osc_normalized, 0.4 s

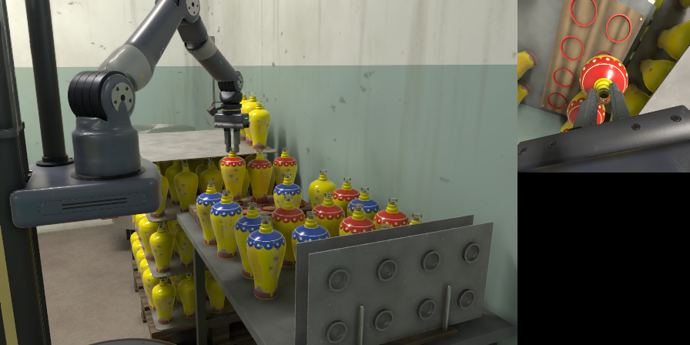R 477 370 229, 1 0 -100, -66 75 -1, 20. Base. Camera 25 -1059 504, 35 91 -23, 93 -36 -1

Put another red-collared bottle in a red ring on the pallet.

[0.001, -0.001, -0.047, 0.000, 0.000, 0.000, 1.00, 0.000, 0.000, 0.000]
